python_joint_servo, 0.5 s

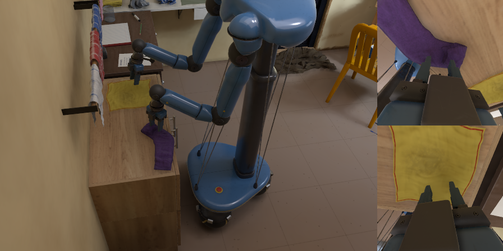R joints 9 11 107 4 -106 -28, 524 -273 883, 21 3 -98, 34 -94 4, 45. L joints -18 4 112 0 -112 60, 443 96 860, 7 -2 -100, 66 -74 7, 45. Torso joints 671. Base. Camera 518 1367 2124, -13 -70 -71, -98 18 1
right.servo_j([0.162, 0.191, 1.866, 0.069, -1.856, -0.482])
right.gripper.move(0.045)
left.servo_j([-0.320, 0.073, 1.954, -0.002, -1.949, 1.048])
left.gripper.move(0.045)
torso.move(0.671)
base.move(0.000, 0.000, 0.000)

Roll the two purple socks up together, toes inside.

right.servo_j([0.161, 0.190, 1.869, 0.068, -1.857, -0.482])
left.servo_j([-0.400, 0.254, 1.709, -0.042, -1.981, 1.113])
left.gripper.move(0.040)
